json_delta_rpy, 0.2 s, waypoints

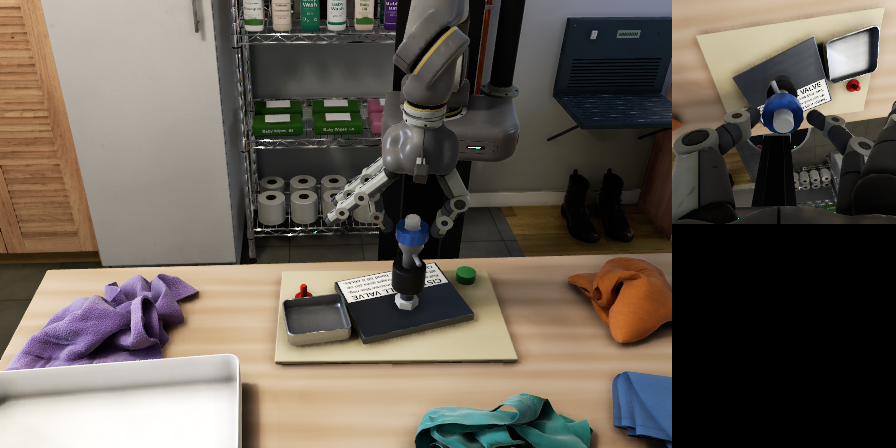R 568 -37 190, 0 -2 -100, -4 -100 2, 58, tips 0 -42 175, 30 125 157, 0 39 178, -30 123 159. Camera 1445 -56 749, -83 -10 -54, -12 99 1

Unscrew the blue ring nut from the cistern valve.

{"arm": {"position": {"x": 0.1, "y": -0.1, "z": -0.3}, "rotation": {"roll": 0.0, "pitch": 0.0, "yaw": -24.9}, "thumb": {"thumb_x": 0.0, "thumb_y": -0.3, "thumb_z": 0.1}, "index": {"index_x": 0.0, "index_y": 0.0, "index_z": 0.2}, "middle": {"middle_x": 0.0, "middle_y": 0.2, "middle_z": 0.0}, "ring": {"ring_x": 0.0, "ring_y": 2.5, "ring_z": -2.4}}}
